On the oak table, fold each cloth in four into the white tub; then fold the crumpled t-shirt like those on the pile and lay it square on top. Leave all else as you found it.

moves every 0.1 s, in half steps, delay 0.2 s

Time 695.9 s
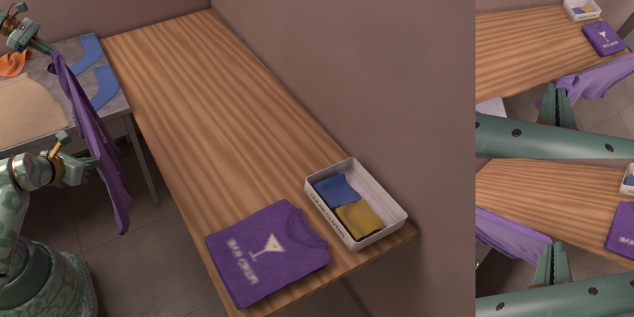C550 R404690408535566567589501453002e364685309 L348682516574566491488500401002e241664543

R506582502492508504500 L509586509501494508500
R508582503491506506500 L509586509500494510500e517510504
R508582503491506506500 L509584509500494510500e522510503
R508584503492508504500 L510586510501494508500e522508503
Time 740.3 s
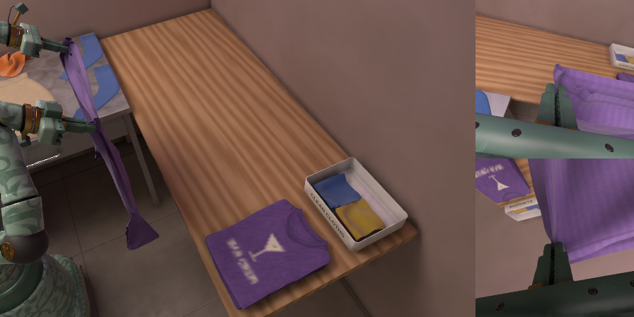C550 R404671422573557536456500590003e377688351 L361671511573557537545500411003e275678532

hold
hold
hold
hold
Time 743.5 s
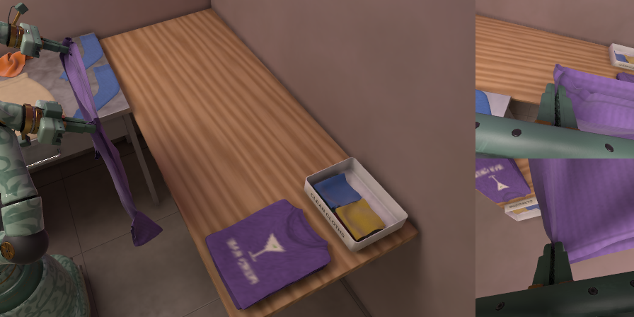C550 R404671422573557536456500590003e377688351 L361671511573557537545500411003e275678532

hold
hold
hold
hold
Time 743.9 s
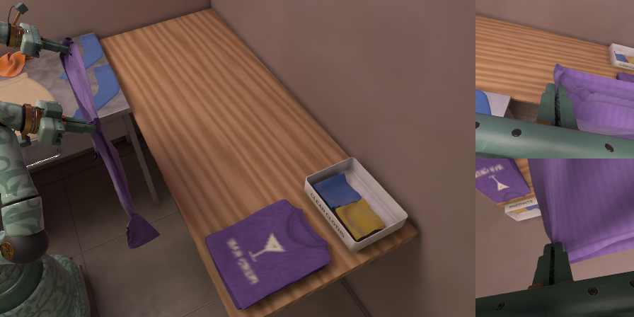C550 R404671422573557536456500590003e377688351 L361671511573557537545500411003e275678532

hold
hold
hold
hold
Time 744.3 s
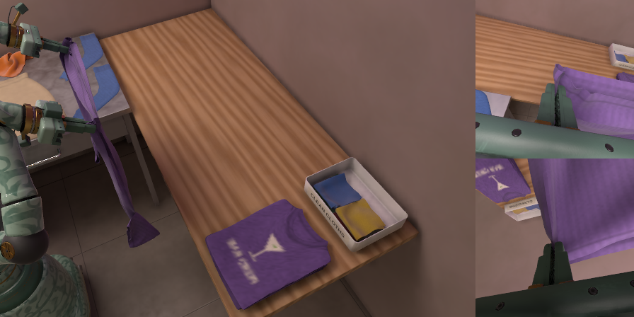C550 R404671422573557536456500590003e377688351 L361671511573557537545500411003e275678532

R502536501498500503500 L500536500498500503500
R504574501497500505500 L504574501497500508500
R508592503497500508500 L508594503497500508500
R508590503496500509500 L508592503494500508500
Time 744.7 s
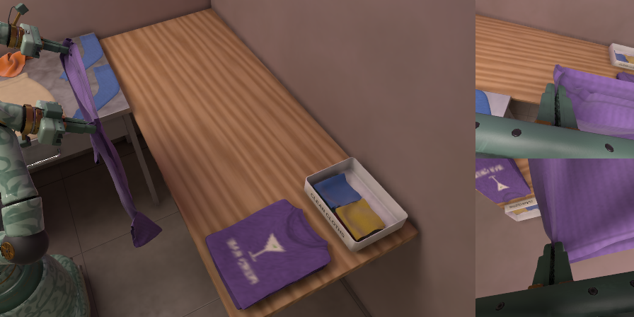C550 R404674422573558536456500590003e378689350 L361674511573558536545500411003e275679533

R504590501496500509500 L503590502494500508500
R504592501496500509500 L503590502496500509500
R506592502496500509500e510560492 L503590502496500509500
R506592502494500508500 L504590501496500509500
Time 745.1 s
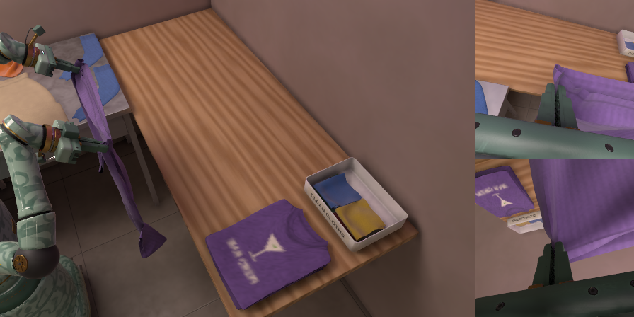C550 R406691423570562534456500590003e381700346 L362691511570562535544500410003e275687537

R506590502495500507500 L505592503496500509500
R506590502495500507500 L505590503495500507500
R506590502496500509500 L504590501495500507500
R504590501496500509500 L504590501496500509500
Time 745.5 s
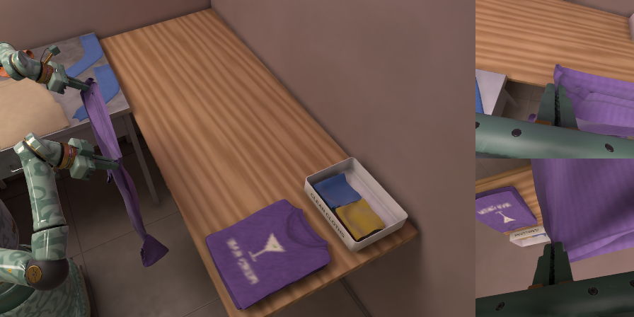C550 R407711423566568532456500590003e382712344 L363711512566568533544500410003e276695540

R504590501497500508500 L504588501496500509500
R504592501495500507500 L503590502497500508500
R505590503495500507500 L505590503495500507500
R505590503497500508500e490558498 L505590503494500508500
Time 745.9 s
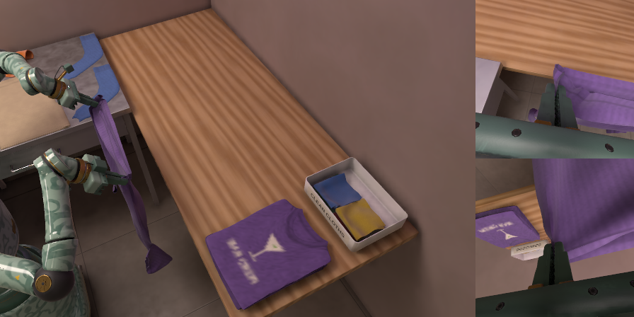C550 R408733423561573530456500590003e382724342 L365732512561573530544500410003e277704542

R506590502496500509500e488558496 L503590502496500509500
R506584499495500507500 L504582501497500508500
R503552500498500503500 L502552501
R498518499 L498518499
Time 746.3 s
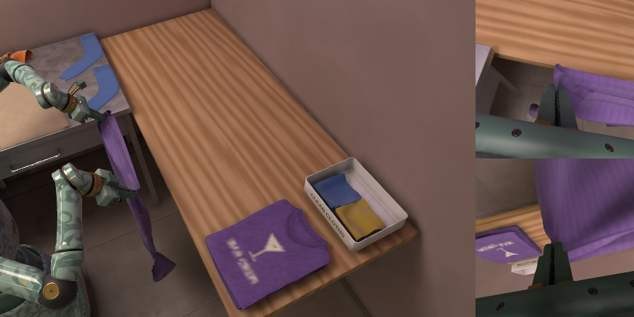C550 R410752424557577528456500590003e380735341 L366752513557578528544500410003e279713543

hold
hold
hold
hold
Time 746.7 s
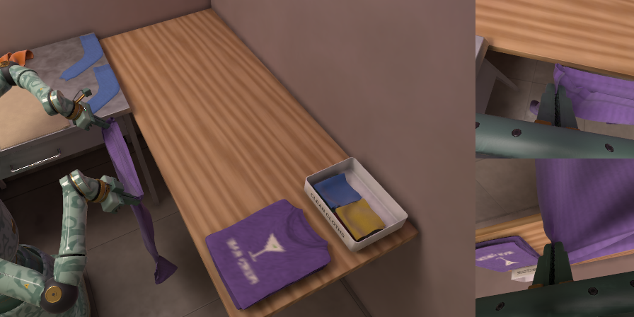C550 R410759424556579527456500590003e379739341 L366759513555579527544500410003e279717543

R500498500 L499498502
R500498503
L499498502
hold
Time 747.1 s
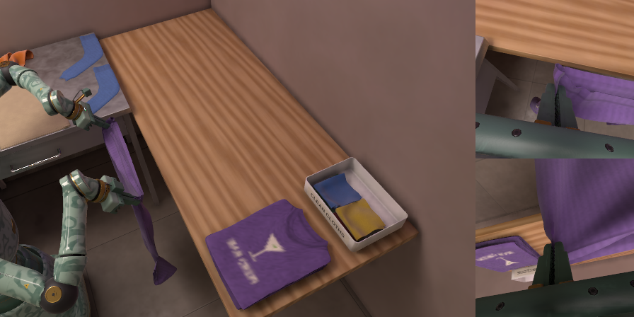C550 R410759424556579527456500590003e379739341 L367759513555579527544500410003e279717543

hold
hold
hold
R498498499
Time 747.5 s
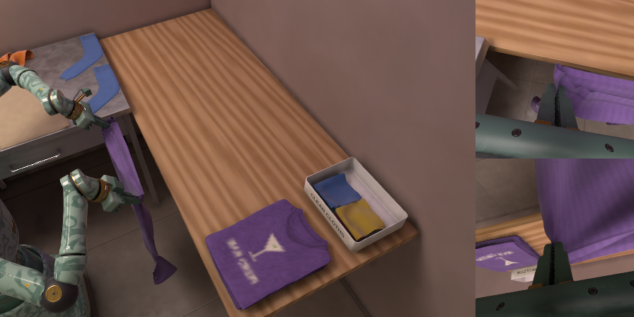C550 R410759425556579527456500590003e379739341 L367759513555579527544500410003e279717543

B501500500
B503500500
B504500500
B505500500
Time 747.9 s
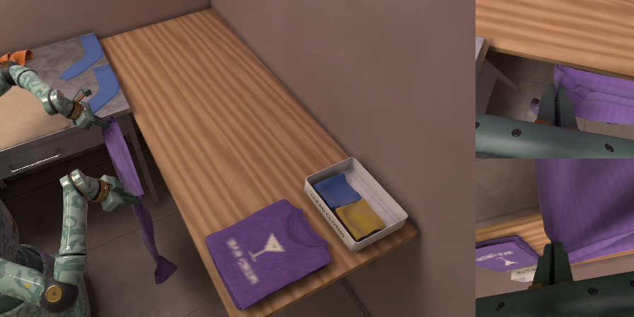C550 R410759425556579527456500590003e379739341 L367759513555579527544500410003e279717543

B506500500
B508500500
B509500500
B510500500
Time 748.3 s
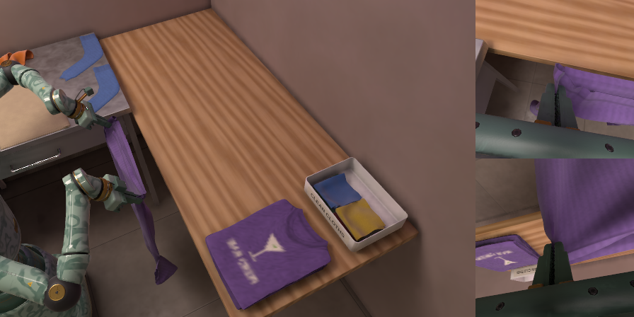C550 R412759425556579527456500590003e381739342 L368759514555579527544500410003e281717544

B511500500
B512500500
B513500500
B514500500
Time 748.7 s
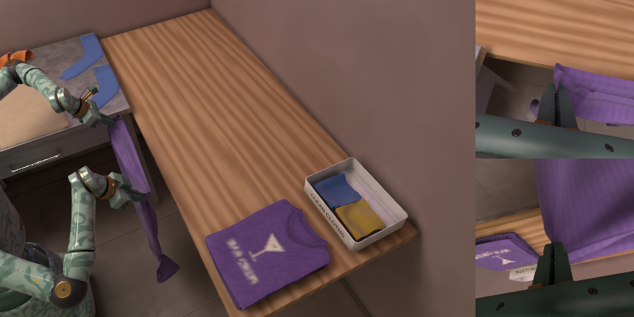C550 R416759427556579527456500590003e384739344 L372759516555579527544500410003e285717546

B515500500
B516500500
B517500499
B518500499
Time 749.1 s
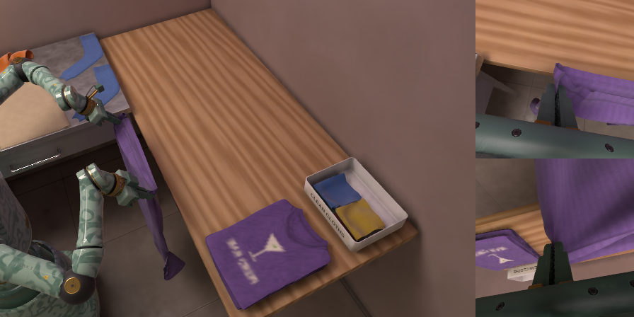C550 R420759430556579527456500590003e390739347 L377759518555579527544500410003e290717548

B519500500
B520500500
B520500500
B521500500
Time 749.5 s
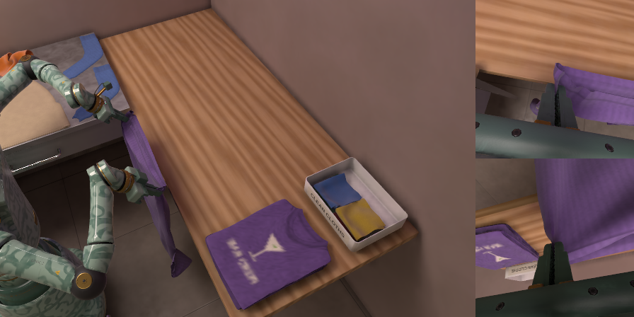C550 R427759432556579527457500590003e396739350 L383759521555579527544500410003e297717552

B522500500
B522500500
B523500500
B524500500
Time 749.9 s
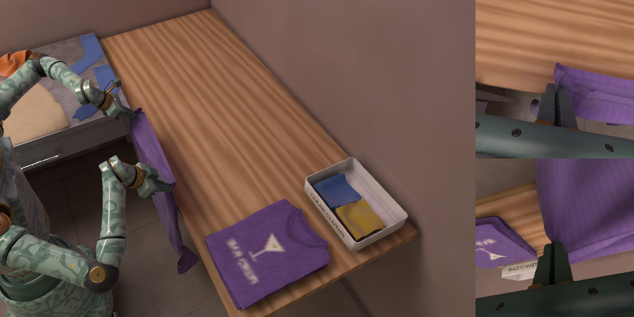C550 R436759437556579527457500590003e404739354 L392759526555579527544500410003e305717556

B524500499
B525499499
B525499500
B526500500
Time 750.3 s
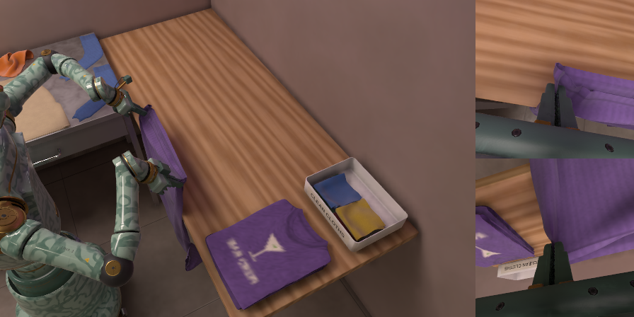C550 R445759441556579527457500590003e413739358 L401759530555579527544500410003e314717560

B526500500
B526500500
B526500500
B526500500
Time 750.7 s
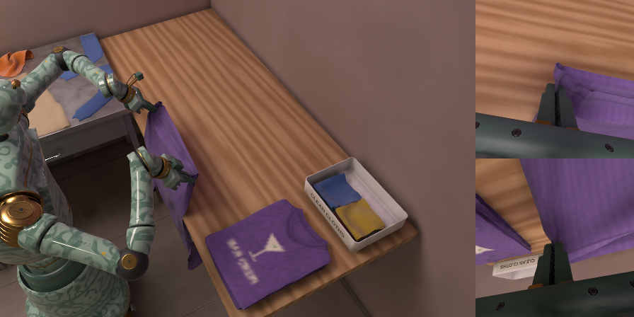C550 R455759446556579527457500590003e423739363 L411759535555579527544500410003e324717564

B526500500
B527500499
B526500499
B527500500
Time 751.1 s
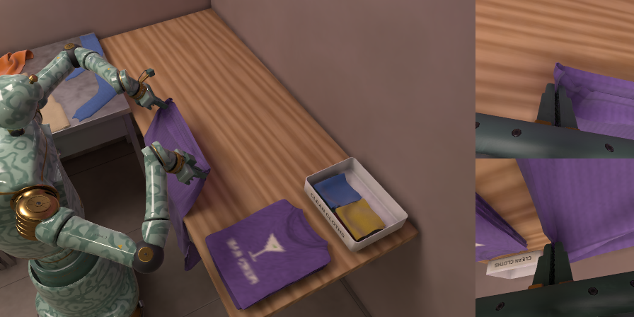C550 R464759450556579527457500590003e433739367 L421759539555579527544500410003e334717569

B526500500
B526500500
B526500500
B525500500
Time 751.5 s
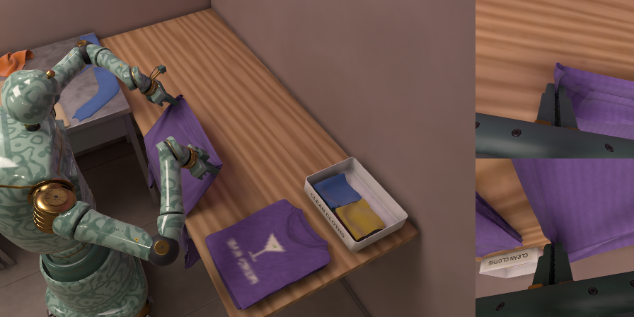C550 R474759455556579527457500590003e443739372 L431759544555579527543500410003e344716574

B525500500
B525500500
B525500499
B523500499
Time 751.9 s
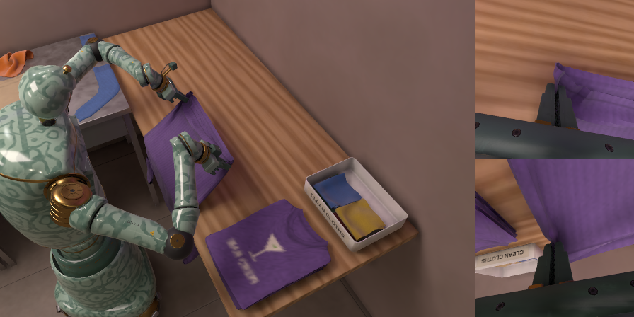C550 R484759460556579527457500590003e452739377 L441759549555579527543500410003e353717579

B523500500
B523500500
B522500500
B521500500
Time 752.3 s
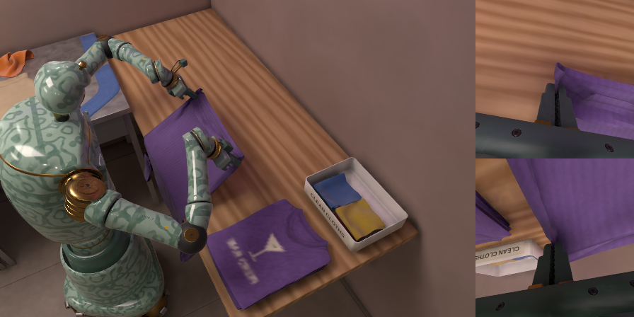C550 R493759464556579527457500590003e461739381 L450759553555579527543500410003e363717583

B520500500
B519500500
B519500500
B518499499
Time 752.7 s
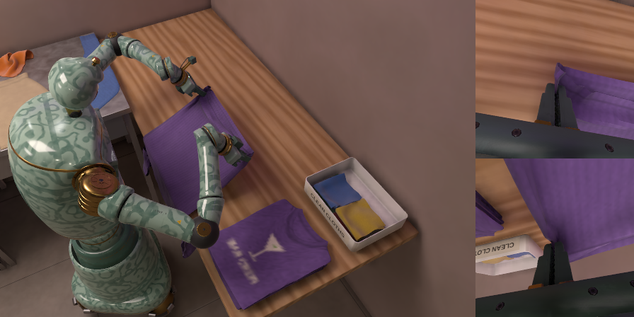C550 R501759468556579527457500590003e469739385 L458759557555579527543500410003e371716587

B517499499
B516500500
B515500500
B514500500
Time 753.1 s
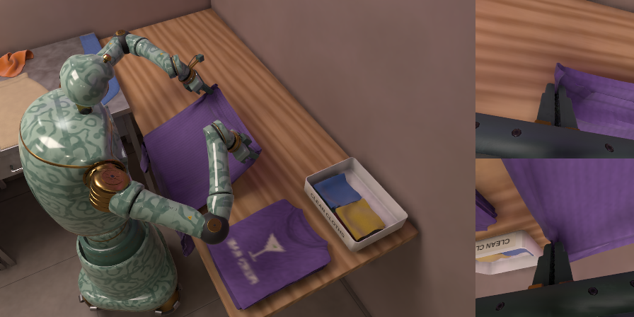C550 R508759471556579527457500590003e476739388 L465759560555579527543500410003e378717590

B513500500
B512500500
B511500500
B510500500
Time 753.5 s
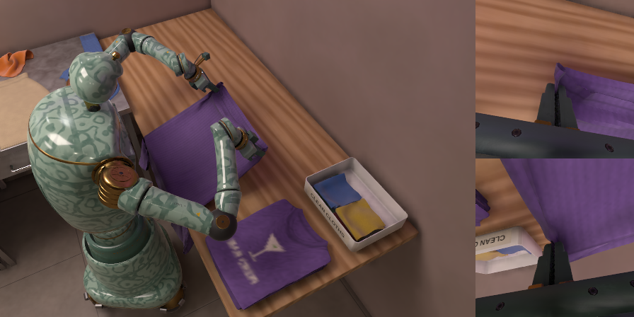C550 R514759473556579527457500590003e482739391 L471759563555579527543500410003e383716593

B509500500
B508500500
B506500500
B505500500
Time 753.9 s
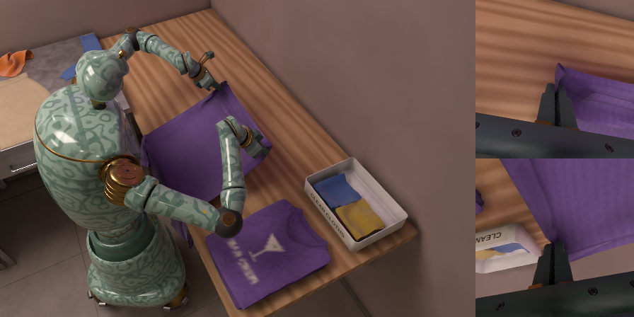C550 R517759475556579527457500590003e486739392 L474759564555579527543500410003e387717595

B504500500
B503500500
hold
hold
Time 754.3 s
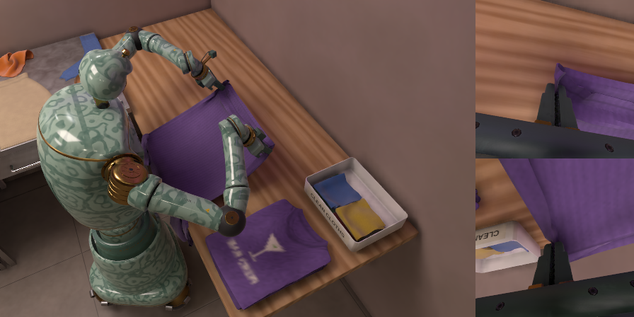C550 R520759476556579527457500590003e488739393 L477759566555579527543500410003e389716596

hold
hold
hold
hold
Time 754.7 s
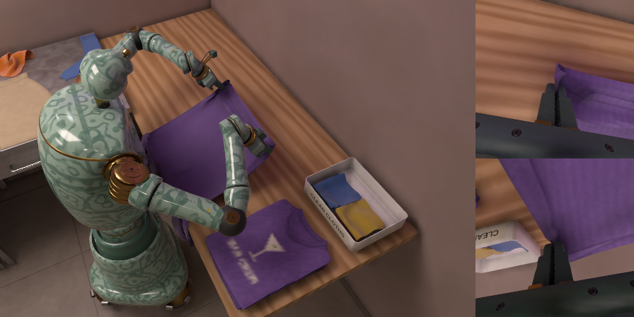C550 R520759477556579527457500590003e488739394 L477759566555579527543500410003e390716596

hold
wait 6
R502500501 L502500501
R513508506 L513508506
R527516514501500498500 L526516516501500498500
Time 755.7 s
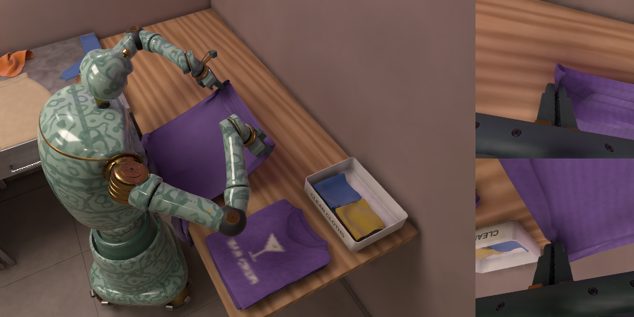C550 R520759477556579527457500590003e488739394 L477759566555579527543500410003e390717596

R533520519501500496500 L533520519502500497500
R532520520 L535520520
R532520517502500497500 L532518520501500496500
R533520519502500497500 L532520520501500496500
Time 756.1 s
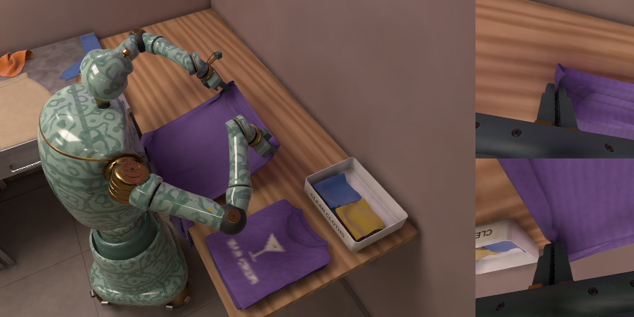C550 R526762480557578527457500590003e488741396 L483762569556578527543501410003e392719595

R533520519 L532520520
R533520519501498496500 L533520519502498497500
R532520517 L533518519
R532518517502500497500 L532518520501500496500
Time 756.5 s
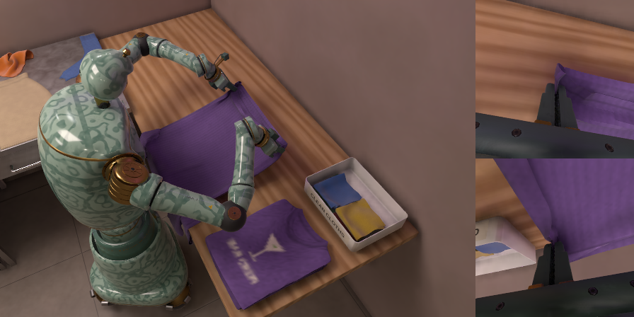C550 R533767484558577527457500590003e488744400 L490767573557577528543500410003e395722594

R533518519502500497500 L532520520501500496500
R533520519502500497500 L532520520502500497500
R533520519502500497500 L533520519502500497500
R533518519502500497500 L533520519501500496500
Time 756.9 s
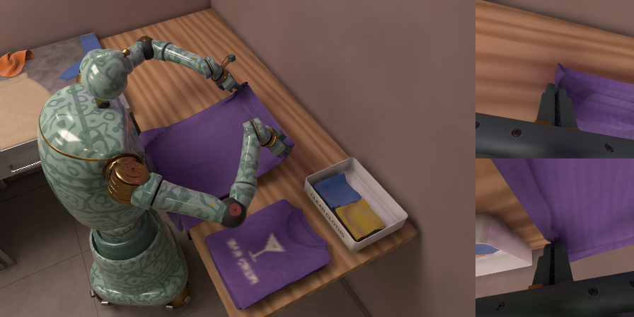C550 R540772488559576528457500590003e488746404 L497771577559576528543500410003e398725592

R533518519501500496500 L533518519501500496500
R535516517501500496500 L535518517502500497500e522506486
R537518516 L536518518502500497500
R537518516502498497500 L538516519502498497500
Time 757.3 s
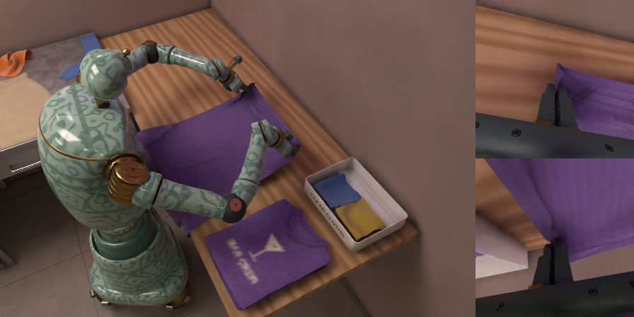C550 R547776492561574528457500590003e488747409 L504776581561574529543500410003e402729589

R536518518 L536518518502498497500
R536516518502500497500 L536516518502500497500
R537518516501500496500 L536518518501500496500
R536518518501500496500 L536518518501500496500
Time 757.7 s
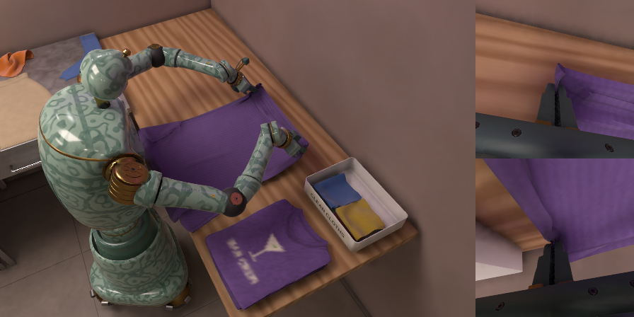C550 R555780496561573530456500590003e488748415 L513780585562573530543500410003e408730585

R536516518502500497500 L536518518502500497500
R536516518502500497500 L536516518502500497500
R535518517502500497500 L536516518
R536518518502500497500 L538518519502498497500
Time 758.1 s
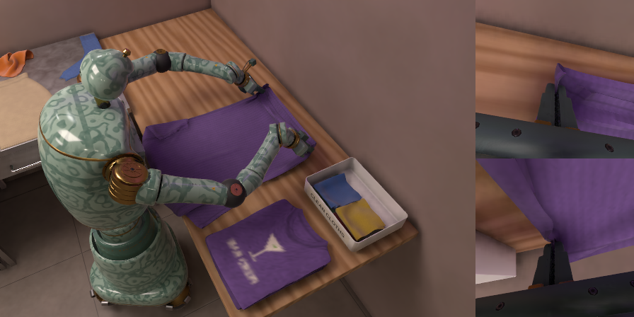C550 R563784500563572530457500590003e488747423 L521785589563571530543500410003e414733580

R536518518501500496500 L538518519
R533516516501500496500 L535516517501500496500
R520508509 L522508510
R508500503
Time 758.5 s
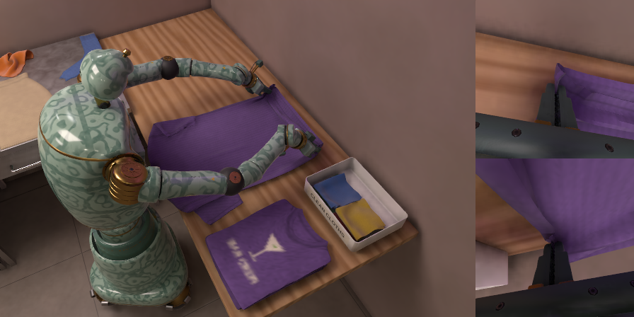C550 R571789504564570531457500590003e487745433 L529789593564570531543500410003e421736571

hold
hold
hold
hold
hold
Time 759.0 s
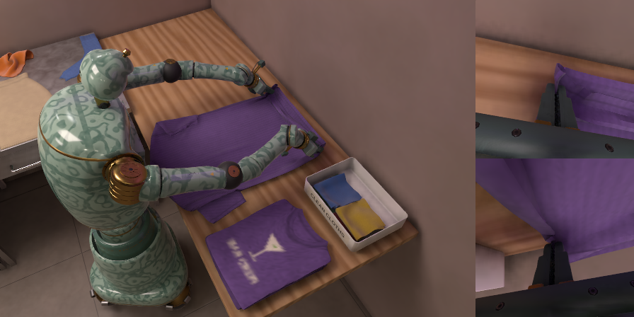C550 R573790505565569531457500590003e486743438 L530790594565569531543500410003e424737567

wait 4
R500504500 L502504501
R504510501 L502510504
R504512501 L503512502
R504510501500500500515 L502510504500500500515
R505506493 L499506509
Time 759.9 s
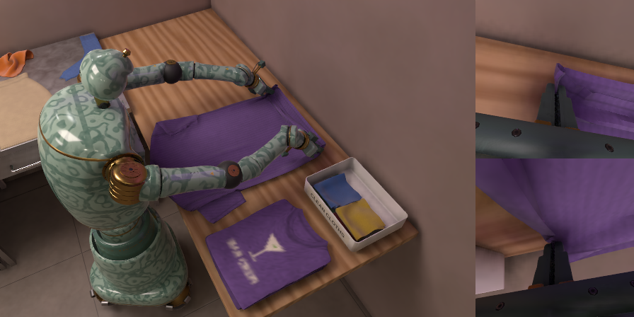C550 R573791505565569531457500590003e485743439 L531790594565569531543500410003e425737566

R506500487500500500529 L495500514500500500517
R507498483 L493498517
R507494483500500500507 L491494516501500498507
R496482488 L487482508500500500500
